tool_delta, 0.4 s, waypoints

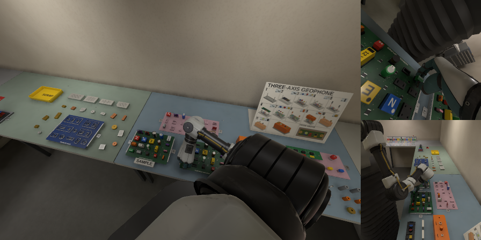R 28 706 277, -18 98 -1, -18 -4 -98, 8, tips 15 35 123, 25 59 125, 8 58 125, -10 43 56, -22 42 51. Base. Head -41 52. Camera 737, 0 78 62, 100 0 0

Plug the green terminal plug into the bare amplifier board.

R500500502500500500506t500497500i500503500m501503500r500500500l500500500 B500500500
